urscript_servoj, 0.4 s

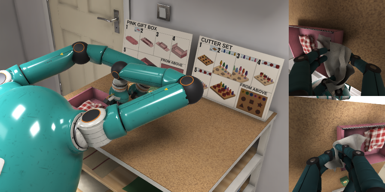R joints 130 77 -79 139 102 -73 6, 371 -105 98, 12 19 -97, 6 98 20, 0, tips 0 -8 146, 12 4 147, -12 3 148. L joints 144 5 -101 57 -61 103 -17, 446 -104 74, -5 46 -89, -5 -89 -45, 49, tips 0 34 146, 12 -32 147, -12 -33 147. Torso joints 345. Base. Camera -532 -822 897, 71 46 -53, 54 -84 0
servoj([2.2694, 1.3354, -1.3869, 2.4339, 1.7727, -1.2687, 0.1108]) # right
rq_move(255) # right
set_thumb([0.000, -0.008, 0.146]) # right
set_index([0.012, 0.004, 0.147]) # right
set_middle([-0.012, 0.003, 0.148]) # right
servoj([2.5091, 0.0822, -1.7588, 0.9953, -1.0683, 1.7944, -0.2970]) # left
rq_move(155) # left
set_thumb([0.000, 0.034, 0.146]) # left
set_index([0.012, -0.032, 0.147]) # left
set_middle([-0.012, -0.033, 0.147]) # left
set_torso([0.345])
set_base([0.000, 0.000, 0.0000])

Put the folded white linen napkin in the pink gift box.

set_thumb([0.000, 0.012, 0.136]) # right
set_index([0.012, -0.012, 0.139]) # right
set_middle([-0.012, -0.013, 0.139]) # right
servoj([2.5120, 0.0996, -1.7434, 1.0076, -1.0627, 1.7767, -0.2912]) # left
rq_move(185) # left
set_thumb([0.000, 0.026, 0.146]) # left
set_index([0.012, -0.024, 0.147]) # left
set_middle([-0.012, -0.025, 0.147]) # left
